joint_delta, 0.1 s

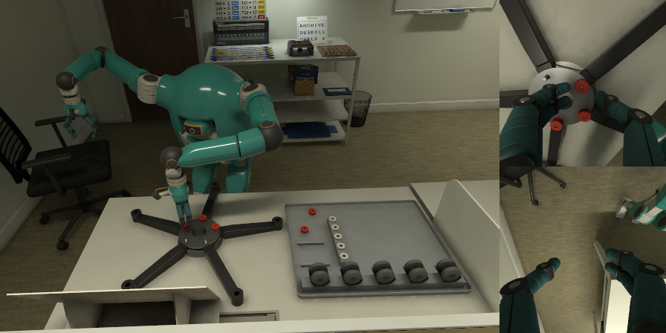R joints 114 138 -85 130 108 -88 -94, 284 -472 192, 1 0 -100, -35 94 0, 67, tips 0 -43 145, 12 41 147, -12 42 147. L joints 110 55 -79 96 -88 84 -74, 534 112 91, 1 0 -100, -77 -64 -1, 36, tips 0 27 146, 12 -26 146, -12 -26 147. Torso joints 378. Base. Camera 1268 613 872, -78 -27 -56, -31 95 -3

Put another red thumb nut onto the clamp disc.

R500500500500500500500501t500500500i500500500m500500500 L495530503532501499562499t500500500i500500500m500500500 B500500500
